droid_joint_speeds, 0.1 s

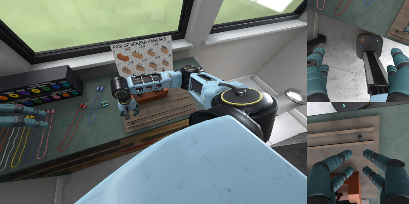R joints 55 34 -74 112 62 -96 7, 390 -88 99, 0 -1 -100, 41 91 -1, 18, tips 18 -17 131, 19 17 131, -19 17 131, -19 -17 131. L joints 134 58 -105 121 -59 98 -28, 361 200 379, 0 0 -100, 0 -100 0, 112, tips 19 66 131, 19 -66 131, -19 -66 131, -19 66 131. Torso joints 745. Base. Head -36 58. Camera 109 -40 630, 42 -31 -85, -59 -81 0

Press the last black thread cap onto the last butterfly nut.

[-0.06, 0.01, -0.02, 0.00, -0.03, 0.06, -0.07, 0.84, 0.000, 0.000, 0.000, 0.000, 0.000, 0.000, 0.000, 0.000, 0.000, 0.000, 0.000, 0.000, 0.00, 0.00, 0.00, 0.00, 0.00, 0.00, 0.00, 0.00, 0.000, 0.000, 0.000, 0.000, 0.000, 0.000, 0.000, 0.000, 0.000, 0.000, 0.000, 0.000, 0.000, 0.000, 0.000, 0.00, 0.00, 0.00]
